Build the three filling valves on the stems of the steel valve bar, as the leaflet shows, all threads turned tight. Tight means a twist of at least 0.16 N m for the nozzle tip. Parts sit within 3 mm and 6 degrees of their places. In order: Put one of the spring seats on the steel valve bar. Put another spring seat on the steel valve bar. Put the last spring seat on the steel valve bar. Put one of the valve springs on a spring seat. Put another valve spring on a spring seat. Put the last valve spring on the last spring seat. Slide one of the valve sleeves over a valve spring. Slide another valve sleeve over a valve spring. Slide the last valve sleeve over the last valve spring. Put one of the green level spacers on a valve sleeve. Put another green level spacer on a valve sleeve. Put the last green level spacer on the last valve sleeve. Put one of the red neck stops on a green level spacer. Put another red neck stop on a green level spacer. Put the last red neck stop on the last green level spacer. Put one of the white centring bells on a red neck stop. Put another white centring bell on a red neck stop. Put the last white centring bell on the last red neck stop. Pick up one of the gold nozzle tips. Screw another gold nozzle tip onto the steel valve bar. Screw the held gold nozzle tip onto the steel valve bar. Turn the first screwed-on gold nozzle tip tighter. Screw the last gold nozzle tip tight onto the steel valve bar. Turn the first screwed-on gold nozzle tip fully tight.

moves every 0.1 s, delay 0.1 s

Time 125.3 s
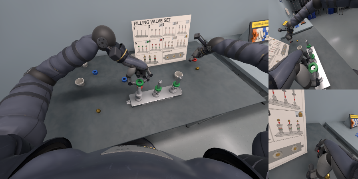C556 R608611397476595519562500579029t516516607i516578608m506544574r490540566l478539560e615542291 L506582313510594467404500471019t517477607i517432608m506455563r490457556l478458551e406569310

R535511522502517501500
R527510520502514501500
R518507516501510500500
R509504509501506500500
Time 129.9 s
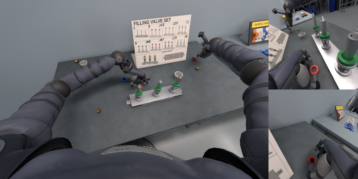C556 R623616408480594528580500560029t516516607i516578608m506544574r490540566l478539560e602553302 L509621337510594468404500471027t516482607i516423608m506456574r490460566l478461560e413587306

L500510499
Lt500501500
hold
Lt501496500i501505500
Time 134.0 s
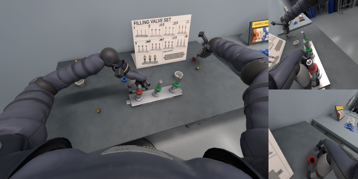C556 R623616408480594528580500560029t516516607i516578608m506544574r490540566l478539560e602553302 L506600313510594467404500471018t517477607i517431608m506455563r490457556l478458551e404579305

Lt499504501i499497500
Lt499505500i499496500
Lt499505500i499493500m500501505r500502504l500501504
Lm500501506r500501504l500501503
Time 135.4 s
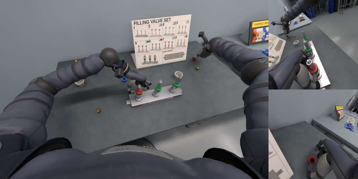C556 R623616408480594528580500560029t516516607i516578608m506544574r490540566l478539560e602553302 L506600313510594467405500470029t516484607i516423607m506456574r490459566l479460559e403579305

L492497523500492500500
L489507536500490500500
L487513544500489500500
L486514547500489500500
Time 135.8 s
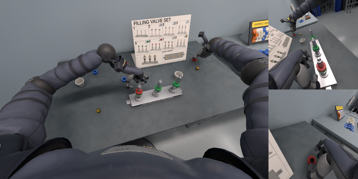C556 R623616408480594528580500560029t516516607i516578608m506544574r490540566l478539560e602553302 L502600325514594469409500458029t516484607i516423607m506456574r490459566l478461560e401578304

L486514548500488500500e498499499
L486513547501488500500
L486513547501488500500
L486512547501488500500
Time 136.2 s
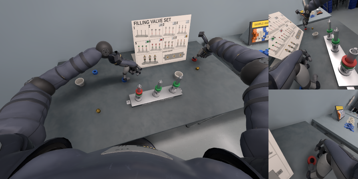C556 R623616408480594528580500560029t516516607i516578608m506544574r490540566l478539560e602553302 L496606346519594472418500443029t516484607i516423607m506456574r490459566l478461560e402578304

L486512547501488500500
L486511548501488500500
L486510548501488500500
L486509547501489500500
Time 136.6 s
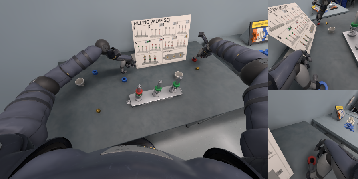C556 R623616408480594528580500560029t516516607i516578608m506544574r490540566l478539560e602553302 L491611365524594475428500431029t516484607i516423607m506456574r490459566l478461560e405579306

L486509547500489500500e517494511
L487508546500488500500
L490506537501490500500
L493504526501494500500
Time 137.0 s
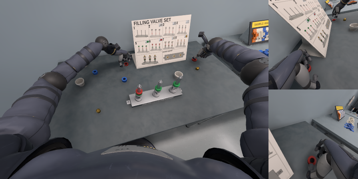C556 R623616408480594528580500560029t516516607i516578608m506544574r490540566l478539560e602553302 L485615385528594479440499420029t516484607i516423607m506456574r490459566l478461560e413577311

L497502513501497500500
L499500504
hold
hold
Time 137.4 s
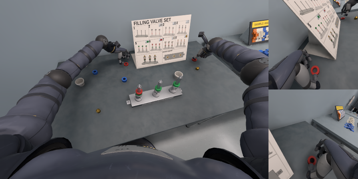C556 R623616408480594528580500560029t516516607i516578608m506544574r490540566l478539560e602553302 L483616393529594481445500416029t516484607i516423607m506456574r490459566l478461560e417576313

hold
L501508500
L501517500500500501500t500498499
L501519500t500496499i500503500m500500499l501500499
L500516500t500499499i500502500m500501500l501500500
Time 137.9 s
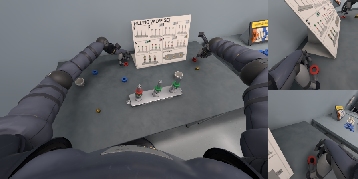C556 R623616408480594528580500560029t516516607i516578608m506544574r490540566l478539560e602553302 L483621393528594481445500416028t516483607i516423607m506456574r490459566l478461560e418578312

L500510500t500497500i500502500m500500499
Lt500501500m500500501
hold
L500500499t500498500i500504500
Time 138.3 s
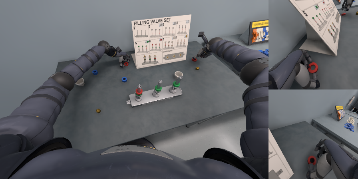C556 R623616408480594528580500560029t516516607i516578608m506544574r490540566l478539560e602553302 L483624393528594481445500416025t516481606i516425607m506457574r490459566l479461560e419580312

Lt500496500i500505500
Li501505500
Li501505500
Lt500502500i500501500
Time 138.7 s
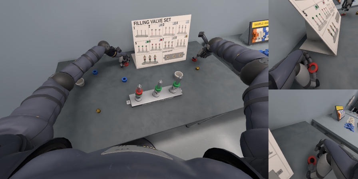C556 R623616408480594528580500560029t516516607i516578608m506544574r490540566l478539560e602553302 L483625393528594481445500416020t516478606i517430608m506456575r490459566l479461560e418580312

Lt500499500i500502499m500500498r500500499l500499499
Lt501495499i501504498m500500497r500500497l500500497
Lt501494499i501505498m500500497
L500498500t501494498i501507498m500500497r500500497l501500497
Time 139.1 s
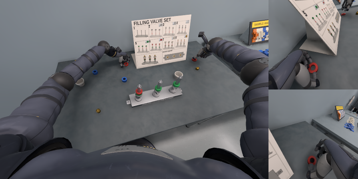C556 R623616408480594528580500560029t516516607i516578608m506544574r490540566l478539560e602553302 L483625393528594481445500416019t517478606i517431607m506456572r490459564l479461558e418580312

L500488500t501493498i501507498m500500497r500500497
L500475500m500500497l501499498
L500462499t500493498i501508498m500500497r500500497l500500498
L502453497m500500497l500500498e492478505
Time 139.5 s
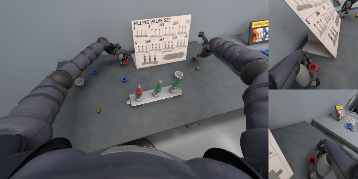C556 R623616408480594528580500560029t516516607i516578608m506544574r490540566l478539560e602553301 L484617393528594481445500416018t517477607i517431607m506456569r490460561l479460555e418578312

L506451492500502500500
L511455484500504500500m500500497r500499498l500499498
L518463474500505500500
L523472466500507500500
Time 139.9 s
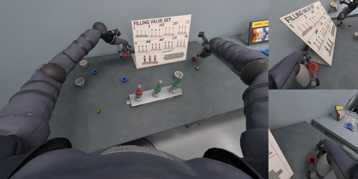C556 R623616408480594528580500560029t516516607i516578608m506544574r490540566l478539560e602553302 L487597388527594481442500418018t517477607i517431608m506456565r490459558l479460552e414569314

L527483460499509500500m500499498r499499498l500499499
L528489458499509500500
L529492458499509500500e499498500
L529491458499509500500e501497501
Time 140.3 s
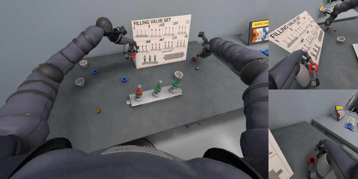C556 R623616408480594528580500560029t516516607i516578608m506544574r490540566l478539560e602553302 L499590370524594478433500426019t517477607i517431608m506455563r490458556l478459551e412568314

L529491458500509499500
L529491458500509499500
L528492458499509500500
L529492458499509500500
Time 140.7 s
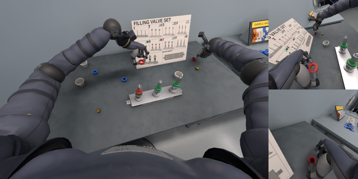C556 R623616408480594528580500560029t516516607i516578608m506544574r490540566l478539560e602553302 L511586352522594475424500436019t517477607i517431608m506455563r490458556l478459551e414568314

L529493458500509500500
L529494458500509500500
L529495458499509500500
L528497459499509500500
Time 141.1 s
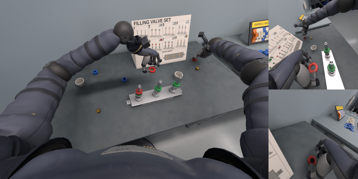C556 R623616408480594528580500560029t516516607i516578608m506544574r490540566l478539560e602553302 L525583331517594471415500448019t517477607i517431608m506455563r490458556l478459551e423568317

L522498467500507500500
L515499477500505500500
L508499488
hold
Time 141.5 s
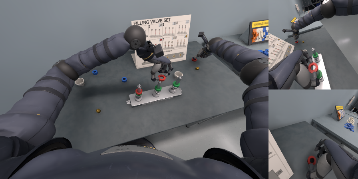C556 R623616408480594528580500560029t516516607i516578608m506544574r490540566l478539560e602553302 L532583320515594470411499455019t517477607i517431608m506455563r490458556l478459551e428568319

hold
hold
R500508500 L499506500500500499500
R501517499t500502500i500498500 L498511501
R500520499t500503500 L498515501e494506497
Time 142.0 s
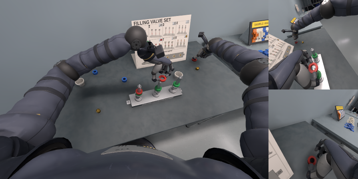C556 R623619408480594528580500560029t516516607i516577608m506544574r490540566l478539560e601555302 L532585320515594470411500455019t517477607i517431608m506455563r490458556l478459551e428570318

R500517500i500497500 L499517501
R501510500t501505500i501495500 L500523500
Ri501495500 L500529499
R500500500i501495500 L500527499
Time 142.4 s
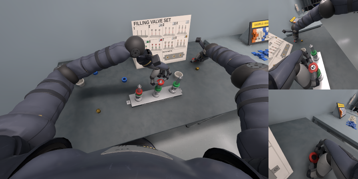C556 R623625408480594528580500560024t516520607i516574608m506544574r490540566l478539560e600559303 L532592320515594470411500455019t517477607i517431608m506455563r490458556l478459551e427573317

Ri500495500 L500521500t500495498i501506498r500499500
Rt499497499i500499499 L500511500t500498499i500502499
Rt499500499i500497499m500500499r500500499l501500499 Lt500501500i500499500r500501500
Rt500504498i501496497m500500497r500500497l501500497 Lt500503500i500498500r500501500
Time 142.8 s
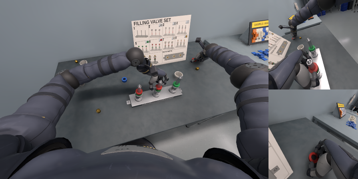C556 R624625408480594528580500560021t516520607i517569608m506544574r490540566l478539560e599559303 L532601320516594470411500455019t517477607i517430608m506455563r490458556l478459551e426578315

Rt500506499i501494498 Lt500504500i500497500
Rm500500497r500500497l501500497 Lt498505501i500496500
Rt500506499i501492498m500500497r500500497l501501497 Lt499504500i499494499m500501505r500501504l500500503
Rm500500497 Lm500502507l500501503
